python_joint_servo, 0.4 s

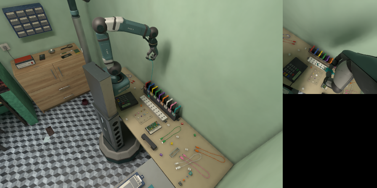R joints 30 -14 123 66 -14, 310 -139 555, -51 13 -85, 81 -25 -52, 0, tips 17 34 106, 19 54 108, 7 45 63. Torso joints 806. Base. Camera -452 -838 1249, 48 49 -73, 73 -69 1
arm.servo_j([0.530, -0.252, 2.141, 1.157, -0.246])
arm.gripper.move(0.000)
arm.move_thumb(0.017, 0.034, 0.106)
arm.move_index(0.019, 0.054, 0.108)
arm.move_middle(0.007, 0.045, 0.063)
torso.move(0.806)
base.move(0.000, 0.000, 0.000)

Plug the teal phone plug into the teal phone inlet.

arm.servo_j([0.512, -0.255, 2.157, 1.199, -0.675])
arm.move_thumb(0.019, 0.049, 0.097)
arm.move_index(0.023, 0.037, 0.097)
